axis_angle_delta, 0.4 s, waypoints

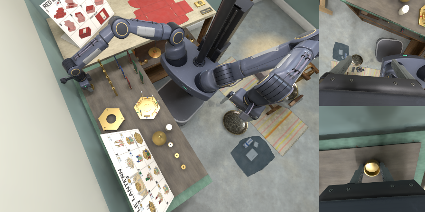R 644 -371 33, 0 0 -100, -26 -97 0, 43. L 266 341 305, 0 0 -100, 0 -100 0, 110. Base. Camera 662 223 908, -27 -20 -94, -70 71 5

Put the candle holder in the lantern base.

right position: -1.3 2.6 4.9; rotation: 0.01 -0.01 1.00 2.0; gripper: 3.3
left position: 0.0 0.0 0.0
base: 0.0 0.0 0.0
